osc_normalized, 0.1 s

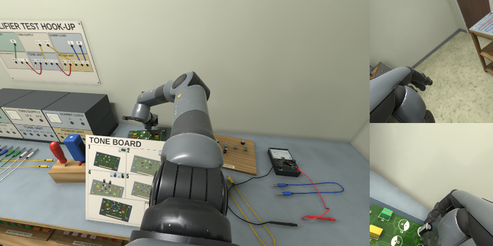R 345 -797 40, 1 -9 -100, -5 -99 9, 3, tips 17 33 123, 25 59 125, 6 45 67, -13 41 60. L 556 242 384, 0 0 -100, -100 0 0, 96, tips 17 13 122, 29 -106 123, 6 -107 125, -18 -107 121. Base. Head -83 35. Camera 61 -87 608, 10 -81 -58, -99 -12 0

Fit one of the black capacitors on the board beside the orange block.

[0.000, 0.000, 0.000, 0.000, 0.000, 0.000, 1.00, 0.000, -0.013, 0.006, 0.006, 0.018, 0.012, 0.000, 0.000, 0.000, 0.000, 0.000, 0.000, 0.000, 0.000, 0.000, 0.000, 0.000, 0.000, -1.00, 0.000, 0.000, 0.000, 0.000, 0.000, 0.000, 0.000, 0.000, 0.000, 0.000, 0.000, 0.000, 0.000, 0.000, 0.000, 0.000, 0.000]
